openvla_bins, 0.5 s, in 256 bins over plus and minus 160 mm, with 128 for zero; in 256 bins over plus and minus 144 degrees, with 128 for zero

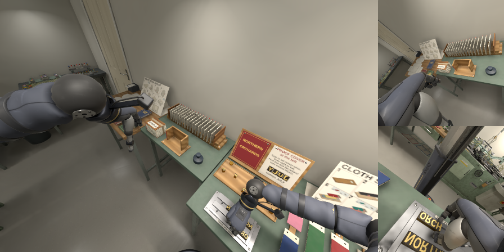R 213 459 573, 0 76 65, -68 48 -56, 13, tips 15 27 124, 15 65 125, 7 45 62, -10 43 56, -22 42 51. L -182 29 426, 0 76 64, 10 64 -76, 96, tips 15 12 123, 21 -106 124, 4 -106 125, -13 -107 122, -28 -104 102. Base. Camera 1617, 0 -76 -65

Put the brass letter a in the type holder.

131 116 122 128 129 129 40 128 128 128 128 130 128 127 128 135 128 126 134 128 127 134 128 128 128 128 128 128 255 128 128 128 128 128 128 128 128 128 128 128 128 128 128 128 128 128 128
